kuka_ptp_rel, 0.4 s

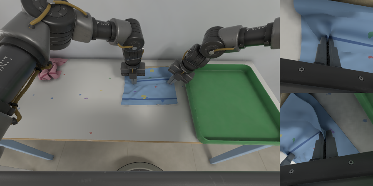R joints 100 28 -126 96 -36 6 8, 577 -160 22, 14 34 -93, -47 -80 -36, 2. L joints 98 -3 -122 73 -60 14 -13, 581 31 20, 5 0 -100, -2 -100 0, 3. Torso joints 642. Base. Head 0 55. Camera 122 0 567, 57 0 -82, 0 -100 0

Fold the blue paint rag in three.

R: PTP_REL {A1 0.04, A2 0.24, A3 0.00, A4 -0.03, A5 0.03, A6 0.20, A7 -0.17}
R: GRIP(16.9)
L: PTP_REL {A1 0.04, A2 1.55, A3 -0.01, A4 1.43, A5 0.28, A6 -0.65, A7 -0.28}
L: GRIP(35.5)
